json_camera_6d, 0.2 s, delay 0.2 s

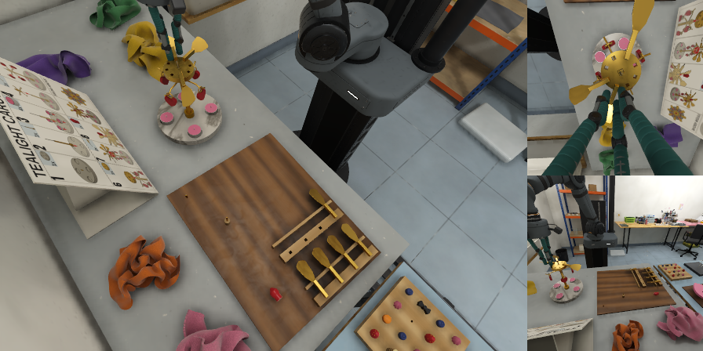R -225 -308 684, -9 45 89, -18 87 -46, 19. Base. Camera 700, 8 -45 -89
{"arm": {"position": [-0.225, -0.308, 0.684], "rotation": [0.980, 0.198, -0.006, -0.179, 0.870, -0.459], "gripper": 0.019}, "base": [0.000, 0.000, 0.000]}

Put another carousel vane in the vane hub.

{"arm": {"position": [-0.224, -0.312, 0.676], "rotation": [0.980, 0.200, -0.005, -0.180, 0.870, -0.459], "gripper": 0.030}, "base": [0.000, 0.000, 0.000]}
